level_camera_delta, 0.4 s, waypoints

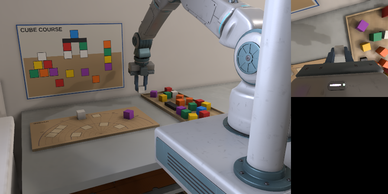R -26 303 1161, -5 98 18, 95 0 30, 29. Base. Camera 382, 0 29 96, 100 1 0

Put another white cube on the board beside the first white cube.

R385517387500490500472 B500500500
